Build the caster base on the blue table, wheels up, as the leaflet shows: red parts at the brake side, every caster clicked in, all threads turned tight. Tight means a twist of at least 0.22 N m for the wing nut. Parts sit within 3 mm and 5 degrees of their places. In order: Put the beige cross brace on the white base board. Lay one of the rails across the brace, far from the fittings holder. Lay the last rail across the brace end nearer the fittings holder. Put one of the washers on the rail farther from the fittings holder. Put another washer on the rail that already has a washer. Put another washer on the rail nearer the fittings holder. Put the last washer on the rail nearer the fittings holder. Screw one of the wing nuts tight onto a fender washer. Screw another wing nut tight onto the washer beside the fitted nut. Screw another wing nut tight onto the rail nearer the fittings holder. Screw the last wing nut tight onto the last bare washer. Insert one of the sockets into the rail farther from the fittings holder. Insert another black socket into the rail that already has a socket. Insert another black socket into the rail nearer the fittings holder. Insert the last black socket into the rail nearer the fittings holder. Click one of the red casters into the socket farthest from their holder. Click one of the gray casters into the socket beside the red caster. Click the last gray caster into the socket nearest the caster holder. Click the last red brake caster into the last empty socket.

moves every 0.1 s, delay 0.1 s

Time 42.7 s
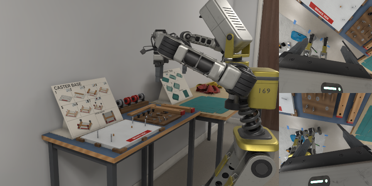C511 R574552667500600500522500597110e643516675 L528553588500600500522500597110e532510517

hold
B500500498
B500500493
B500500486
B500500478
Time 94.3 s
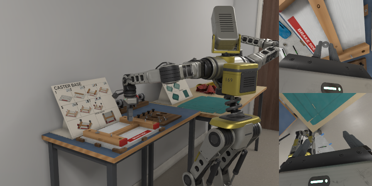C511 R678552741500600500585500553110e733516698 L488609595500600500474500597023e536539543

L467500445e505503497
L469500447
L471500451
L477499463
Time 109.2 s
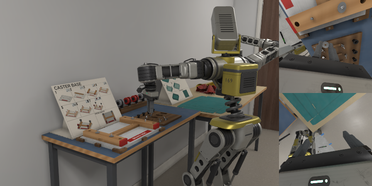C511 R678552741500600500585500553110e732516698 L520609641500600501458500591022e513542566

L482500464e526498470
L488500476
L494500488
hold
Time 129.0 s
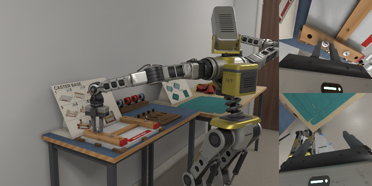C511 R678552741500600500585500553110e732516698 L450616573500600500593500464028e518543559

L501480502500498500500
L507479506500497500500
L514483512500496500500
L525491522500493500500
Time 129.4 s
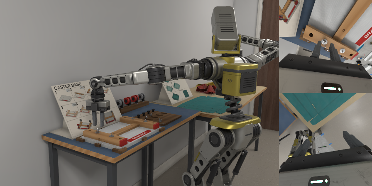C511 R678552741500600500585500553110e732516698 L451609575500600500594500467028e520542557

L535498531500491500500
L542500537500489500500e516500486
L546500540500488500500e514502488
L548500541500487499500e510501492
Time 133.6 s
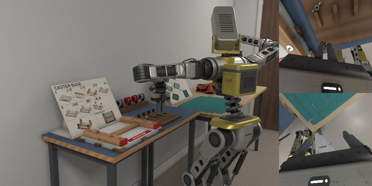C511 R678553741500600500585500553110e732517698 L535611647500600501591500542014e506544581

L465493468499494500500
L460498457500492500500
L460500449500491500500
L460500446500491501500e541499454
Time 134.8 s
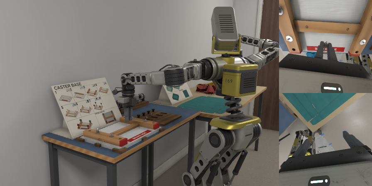C511 R678553741500600500585500553110e732517698 L489607590501600500571499570014e540542540

L462500449499491501500e493501504
L468500458499492501500e489500506
L476500470499495501500e490501506
L486500483499497501500
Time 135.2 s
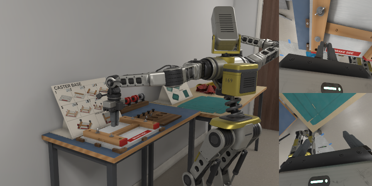C511 R678552741500600500585500553110e733517698 L471607566501600501560499580014e538543542

L494500494
hold
hold
hold
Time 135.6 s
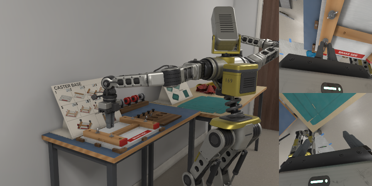C511 R678552741500600500585500553110e732517698 L467607561500600500558500582014e536543543

hold
L502506499
L504513498
L504516498
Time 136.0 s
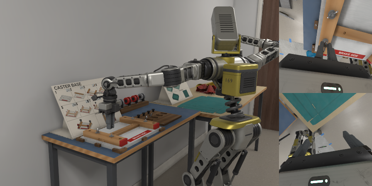C511 R678552741500600500585500553110e732517698 L468609561500600500558500582014e537543543

L502516499501501500500
L501515499500504500500
L500513500500509500500
L500507500500519500500
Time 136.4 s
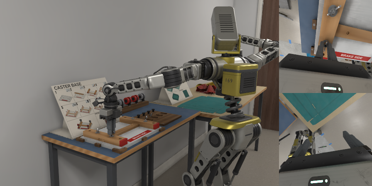C511 R678552741500600500585500553110e732517698 L469615560500600500561500579014e537544542

L500502500500531500500
L500502500500543500500e500503500
L500502500500551500500
L500502500500556500500
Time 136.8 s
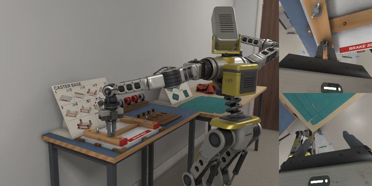C511 R678553741500600500585500553110e732517698 L469616560500600500588500548014e536544543

L500502500500557500500
L500502500500557500500e500502500
L500502500499557500500
L500502500499554500500
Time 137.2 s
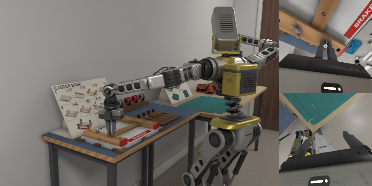C511 R678553741500600500585500553110e732517698 L469616560500600500591500458014e536544543

L500502500500549500500
L500502500500537499500
L500502500500525499500e499503501
L500502500500513500500
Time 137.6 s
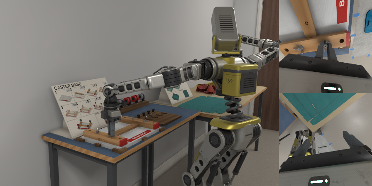C511 R678553741500600500585500553110e732517698 L469616560500600499548499412014e536544543

hold
hold
hold
L500500500
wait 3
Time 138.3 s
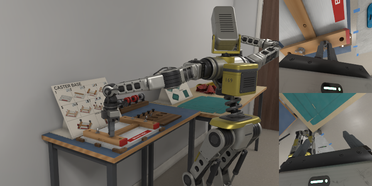C511 R678552741500600500585500553110e733516698 L469616560500600500542500409014e537545543

L500501500500500500531
hold
hold
hold
L500499500
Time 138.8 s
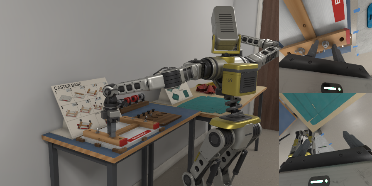C511 R678552741500600500585500553110e733516698 L469616560500600500542500409045e536545543

L509497500500497500500
L521496500500492500500
L525497491500490500500
L521498481500490500500
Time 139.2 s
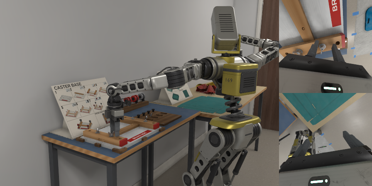C511 R678552741500600500585500553110e733516698 L474615560500600500548500412045e540544540

L508500479500490500500
L495500481500489499500
L485501485500490499500
L482501487500490500500
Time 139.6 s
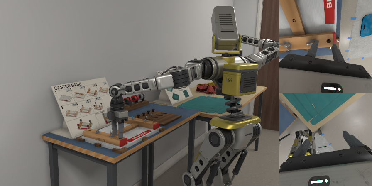C511 R678552741500600500585500553110e733516698 L477615553500600500559500420045e545543538

L480500499500489500500
L480500515500489500500
L490500524499490501500e490503506
L504500524500490501500
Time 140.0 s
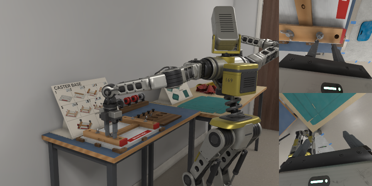C511 R678552741500600500585500553110e733516698 L468615554501600500573499431044e538544542

L514500522500490500500
L517499521500490500500
L521500510500491500500
L525500493500490500500
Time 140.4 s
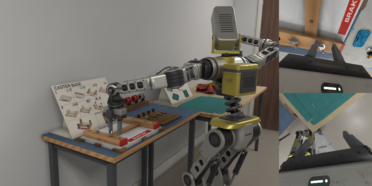C511 R678552741500600500585500553110e733516698 L474615563500600499582500443045e540544541

L517501483500490499500
L504501479500490499500
L494501479500490499500
L490500480500489500500
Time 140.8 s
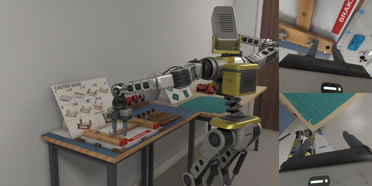C511 R678553741500600500585500553110e733516698 L478615557500600500589500455045e546543538

L483500489500489500500
L476500505500490500500
L482500517499490500500e481504510
L494500523500490501500
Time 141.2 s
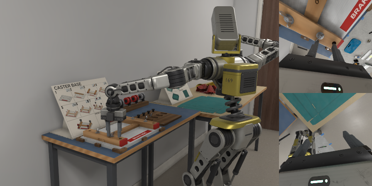C511 R678552741500600500585500553110e733517698 L471615554501600500595499470044e541544540

L503500526500490501500
L506500527500490500500
L515500519500490500500
L525501505500490500500
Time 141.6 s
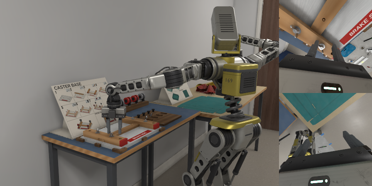C511 R678552741500600500585500553110e732517698 L473615565500600499599499485045e538544541

L522500492500490500500
L511500483501490499500
L503500478500490499500
L500501477500490499500e505504498
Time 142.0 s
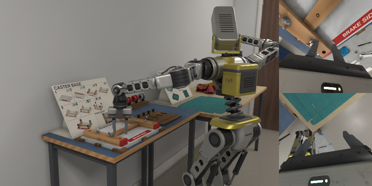C511 R678553741500600500585500553110e732517698 L479615562500600501600500500045e545543538

L490501482499489500500
L477500493500490500500
L476500506500490500500
L484500517500490501500
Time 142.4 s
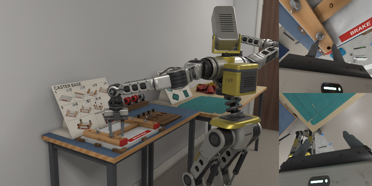C511 R678553741500600500585500553110e733516698 L474615556501600500599499515044e543544539

L491500525500490501500
L494500527500490500500
L505500524500490500500
L520500516500490500500e512501493
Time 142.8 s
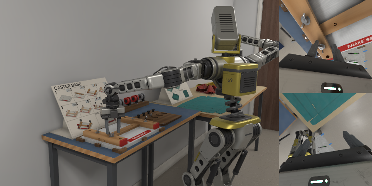C511 R678552741500600500585500553110e733516698 L470615566501600500595499530045e536544543

L523500503500490500500
L517500490500490500500
L512500482500490500500
L509500479500490499500
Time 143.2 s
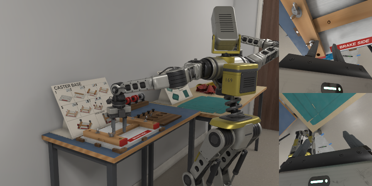C511 R678553741500600500585500553110e733516698 L478615566499600500590500544045e542544539

L498500479500489499500
L482500483500489500500
L476501495500490500500
L479501508499490500500
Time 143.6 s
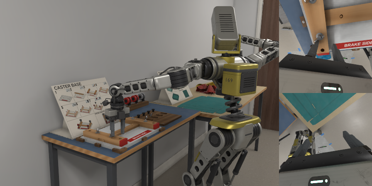C511 R678553741500600500585500553110e733516698 L475615559500600500582500558044e543544539

L484501510500493500500
L488501501
L493502496
hold
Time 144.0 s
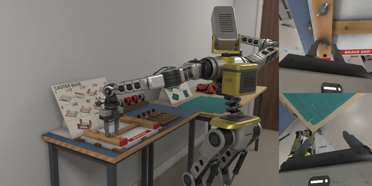C511 R678552741500600500585500553110e733516698 L469616561501600501577499564045e537544543

hold
L500500500499501500460
L500500500500500500460
L500500500500500500473
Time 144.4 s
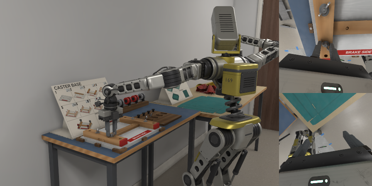C511 R678552741500600500585500553110e733516698 L468616561501600500577499564014e536544543

hold
hold
L500500500500506500500e500504500
L500500500500513500500
L500500500500524500500
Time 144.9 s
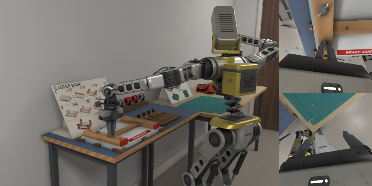C511 R678552741500600500585500553110e733516698 L469616561501600500579499561012e536545543

L500500500500535501500
L500500499500542501500
L500500499500545501500
L500500499499542501500e502502499
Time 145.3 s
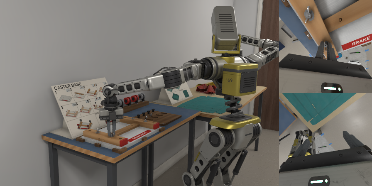C511 R678552741500600500585500553110e733516698 L469616561500600500598500519012e536544543

L499500499499536501500
L499500500500528501500
L499500500500521501500
L499500500500514501500
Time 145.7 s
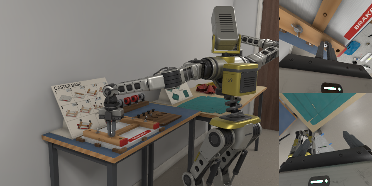C511 R678552741500600500585500553110e733516698 L469616561500600500595500469012e537545543

hold
hold
hold
hold
hold
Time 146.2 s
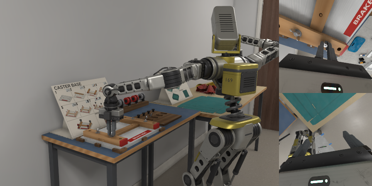C511 R678552741500600500585500553110e733516698 L469616561500600500591500458013e537545543

hold
L499500500500502501534
hold
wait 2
L501496500500500500500
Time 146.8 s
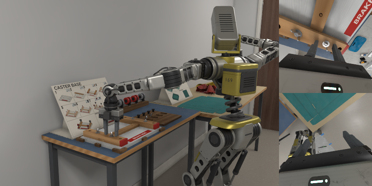C511 R678552741500600500585500553110e733516698 L468616561500600500590500457047e537545543

L501486500500499500500
L502478503500498500500
L504478510500496500500
L509485521500494500500
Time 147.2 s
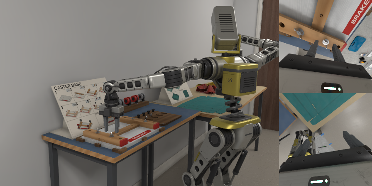C511 R678552741500600500585500553110e733516698 L469611561499600500591501458047e538543542

L515493535500490500500e502502499
L521498547500487500500
L524500554500484500500
L525500557500483499500
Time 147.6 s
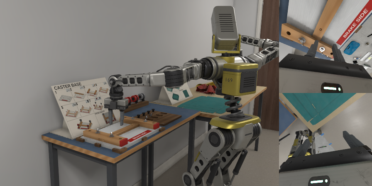C511 R678552741500600500585500553110e733516698 L475607575499600500596501471047e539543541

L526500558501483499500e486502509
L526500559501483500500
L526500559501483500500
L526501558500483499500
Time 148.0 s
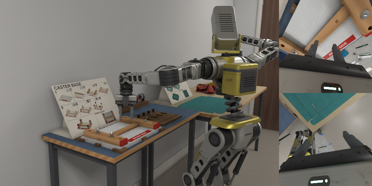C511 R678552741500600500585500553110e733516698 L487607600499600500600501496047e533543545

L526501558500482499500
L526500558501482500500
L526500558501483500500
L526501558501483500500
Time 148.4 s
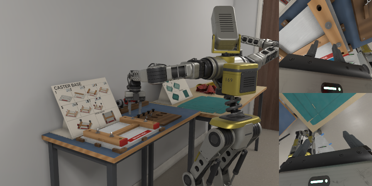C511 R678552741500600500585500553110e733516698 L498607625499600499598501522047e520542557

L526503558500482499500
L525506558500482499500
L525508557501483500500
L525510556501483500500e483500561
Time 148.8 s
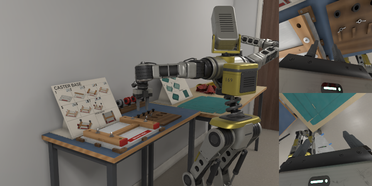C511 R678552741500600500585500553110e733516698 L510608650500600499589501546047e507542579

L525511555501484500500e489499562
L522511549501486500500
L517509537501489500500
L510505523500493500500
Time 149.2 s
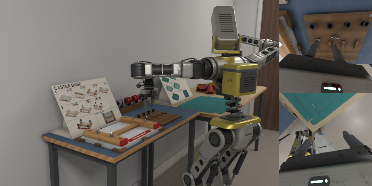C511 R678553741500600500585500553110e733517698 L520613673500600499576501565047e502543605

L504502510500497500500
hold
hold
hold
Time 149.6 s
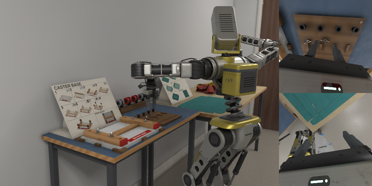C511 R678552741500600500585500553110e733516698 L523614679500600499571501570047e502544612

hold
L500501500500507500477
L500501500500516500500
L500502500500524500500
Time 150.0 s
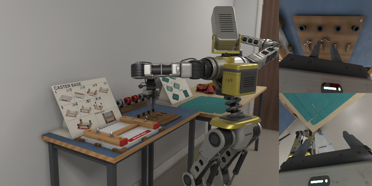C511 R678552741500600500585500553110e733516698 L523615679500600499576501564024e502544612

L499502500501529500500
L499503500501532500500
L500503500500533500500
L500503500500533500500e500496502
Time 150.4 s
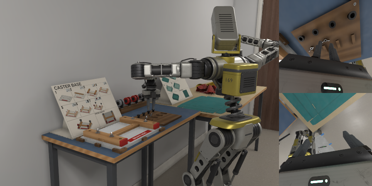C511 R678552741500600500585500553110e733517698 L523615679500600500595500532024e502544611

L500502500500532500500
L500502500500532500500
L500503500500533500500
L500502500500533500500
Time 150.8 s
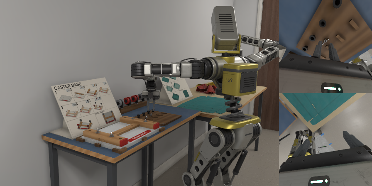C511 R678552741500600500585500553110e733516698 L523616679500600500599500484024e502544612

L500502500500532500500
L500504500500527500500
L500507500500521500500
L500514500500512500500
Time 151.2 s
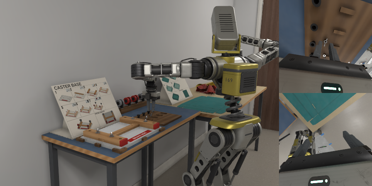C511 R678552741500600500585500553110e733516698 L523618679500600500579500438024e502544612

L500519499
L500517499500501500500
L500511500
L500505500
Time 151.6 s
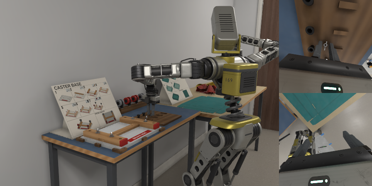C511 R678552741500600500585500553110e733516698 L523625679500600500574500433024e502547613

hold
L500500500
hold
L500500500500500500477
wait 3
